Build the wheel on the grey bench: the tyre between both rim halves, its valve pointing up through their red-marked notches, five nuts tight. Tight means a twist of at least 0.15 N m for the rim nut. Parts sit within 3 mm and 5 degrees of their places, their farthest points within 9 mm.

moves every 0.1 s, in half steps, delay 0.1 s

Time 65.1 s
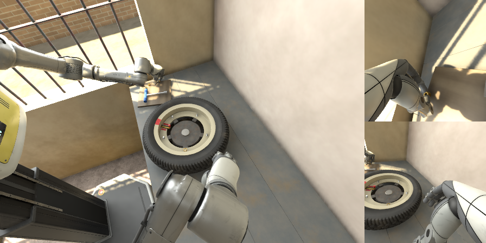C554 R503629294472594520559500581080t511502634i525599635m507599635r489600631e439618215 L438686469480597513445500417000t518460622i519437623m507452571r489455563e347621428

L502452489500508500500
L506430479500514500500
L510412471500520500500
L514404464500524500500t500495498e493470531
L521408454500526500500e503470530
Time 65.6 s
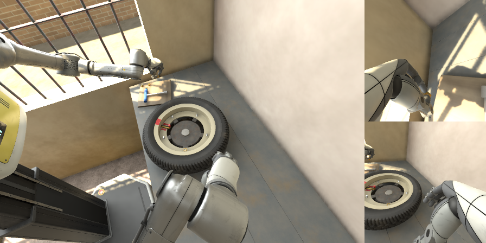C554 R503629294472594520559500581080t511502634i525599635m507599635r489600631e439618215 L440669464482597516435500424000t518461622i519437623m507452570r489455562e343616434

L540434430499536501500e519480518
L561462407499546501500e536490506
L574482394500552500500e548498495
L576494391500552500500e555500491
L576498388500554500500
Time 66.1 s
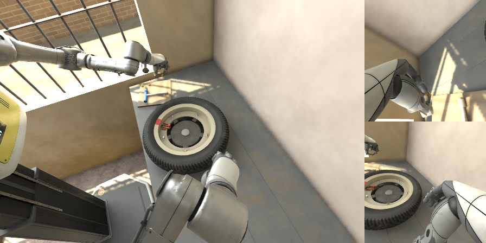C554 R503629294472594520559500581080t511502634i525599635m507599635r489600631e439618215 L455657442489597523410500456000t518460622i519437623m507451570r489455561e352613435

L578498387497554500500
L578498389497554500500
L578498389499554499500t500495498
L578498389499554499500t500495498
L579498388499554499500t500495499e584478480
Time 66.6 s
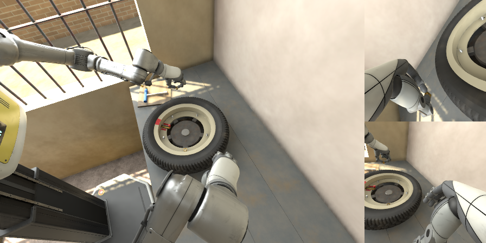C554 R503629294473594520559500581080t511502634i525599635m507599635r489600631e439618215 L479657409501597525400499510000t518460622i519437623m507451570r489455561e370612430

L578500389497554500500t500495499
L572504398497550500500t500496498
L552524426497536497500t500496498
L529546456497522497500t500496498
L509552481t500495498
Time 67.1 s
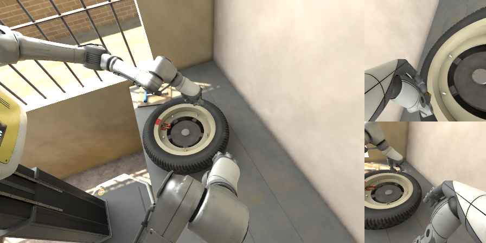C554 R503629294472594520559500581080t511502634i525599635m507599635r489600631e439618215 L495663386510597522411499546000t518460622i519437623m507451570r489455561e388608422

L501544496t500495498
L497526500t500495498
Lt500496498
Lt500496498
Lt499496498
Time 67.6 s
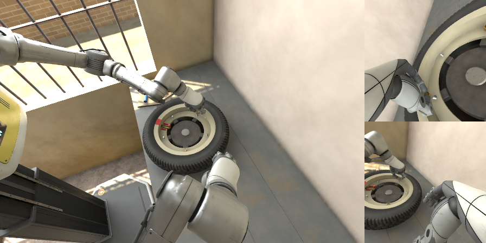C554 R503629294472594520559500581080t511502634i525599635m507599635r489600631e439618215 L496669385511597522412500547000t518460622i519437623m507451570r489455561e388611420

Lt499496499
Lt499496499
L497498503t499496499
Lt499496499
L496498502t499496499
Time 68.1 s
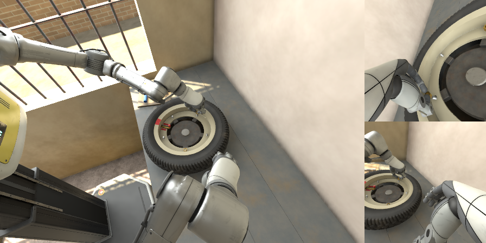C554 R503629294472594520559500581080t511502634i525599635m507599635r489600631e439618215 L496669385511597522411500547000t518460622i519437623m507451570r489455561e387611420

L496498502t499496498
Lt499496498i501505498
Lt499496498
L497502500t499496499
L497510503t499495499
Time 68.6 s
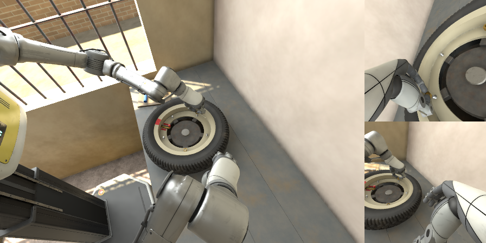C554 R503629294472594520559500581080t511502634i525599635m507599635r489600631e439618215 L496669386511597522411500546000t518460622i519438623m507451570r489455561e387611420

L497516503t499495498
L499516501t499495498
L497514500t499495498
L496514502t499495498
L496510502t499500500i500501500r500500501
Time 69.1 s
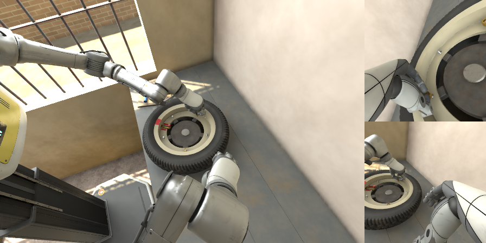C554 R503629294472594520559500581080t511502634i525599635m507599635r489600631e439618215 L496673386511597521412500547000t519457621i519439623m507452570r489455561e387612418

Lt499503502i500499501m500500501
Lt499504502i500498501
hold
Lt499505502i500498500
Lt499506502i500498500
Lt498510503i499496500
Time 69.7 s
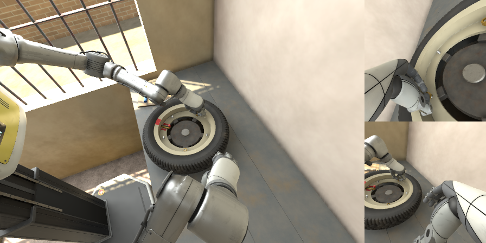C554 R503629294472594520559500581080t511502634i525599635m507599635r489600631e439618215 L496673385511597521412500547000t518458620i519436623m507452571r489455562e387612418

Lt498510503i499498500
Lt498510503
Lt499504501m500501502r500501502
Lt500499500i500499500m500501505r500502505
Lm500500506r500501506
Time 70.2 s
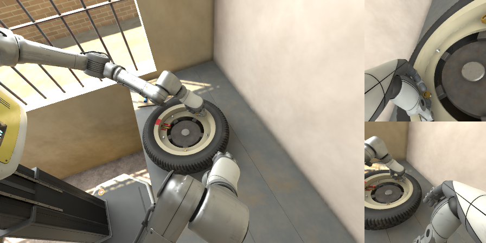C554 R503629294472594520559500581080t511502634i525599635m507599635r489600631e439618215 L496674386511597522411500546009t517468623i518433623m507453573r489456565e387613418

Lm500500506r500501505
Lm500500502r500500504
Lm499500502
L497484500t500501500i500498500m499500502
L497458500
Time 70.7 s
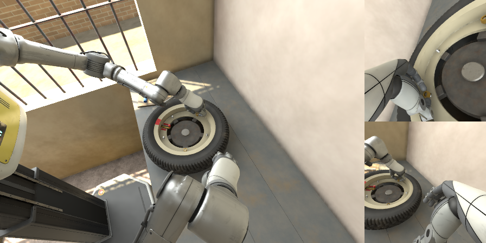C554 R503629294472594520559500581080t511502634i525599635m507599635r489600631e439618215 L496673386511597522411500547009t517467623i518432624m506453579r489456571e387612418

L493434505500498500500
L488418510500492500500
L463430534496470502500
L430462566492438503500
L407488591490416502500e421540509
